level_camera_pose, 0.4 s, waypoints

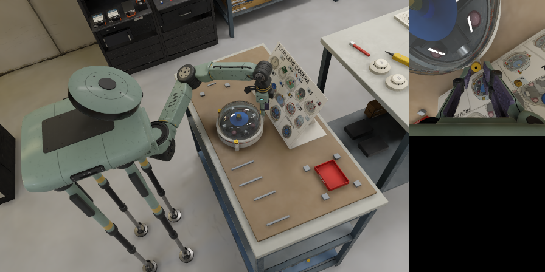R 113 1214 1028, 2 100 1, 28 -1 96, 26. Base. Camera 1312, -11 80 59, 99 14 0
R528803507502600501528499596026 B500500500

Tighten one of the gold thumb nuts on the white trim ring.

R530802511501600501470500595018
